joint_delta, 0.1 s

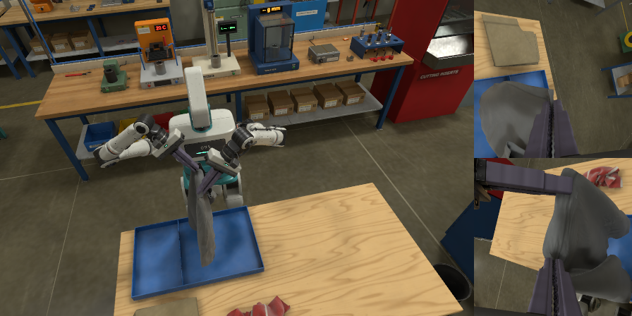R joints 125 38 -68 92 -56 90 -108, 399 -57 544, 23 57 -79, 7 -82 -57, 4. L joints 120 16 -75 58 122 -83 55, 525 -43 544, 18 -67 -72, -7 -74 67, 4. Torso joints 397. Base. Camera 1225 -3 1386, -70 10 -70, 19 98 -4

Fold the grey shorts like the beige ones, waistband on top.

R500500501500501501499496 L500500500501500501501499 B500500500
